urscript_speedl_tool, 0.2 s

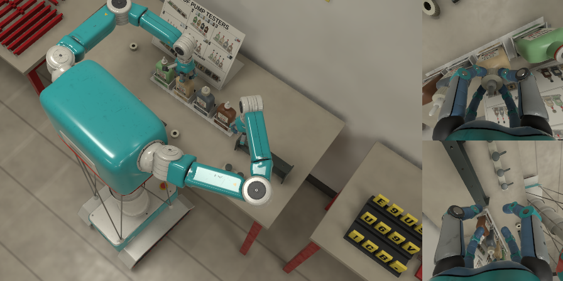R 191 1515 738, 0 100 1, -97 0 25, 50, tips 0 -32 123, 32 0 123, 0 32 123, -32 0 123. L -40 1634 1065, 0 100 1, -95 -1 30, 31, tips 0 21 123, 23 0 123, 0 -23 123, -22 0 123. Base. Camera 1796, 4 91 42, 100 -4 0

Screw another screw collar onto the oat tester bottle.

speedl(in_tool([0.000, 0.000, 0.000, 0.00, 0.00, 0.00]), a=5) # right
rq_move(153) # right
set_thumb([0.000, 0.000, 0.000]) # right
set_index([0.000, 0.000, 0.000]) # right
set_middle([0.000, 0.000, 0.000]) # right
set_ring([0.000, 0.000, 0.000]) # right
speedl(in_tool([0.001, 0.000, -0.002, -0.01, 0.01, -0.64]), a=5) # left
rq_move(182) # left
set_thumb([0.000, 0.015, 0.002]) # left
set_index([0.015, 0.000, 0.002]) # left
set_middle([0.000, -0.015, 0.001]) # left
set_ring([-0.015, 0.000, 0.002]) # left
set_base([0.000, 0.000, 0.00])
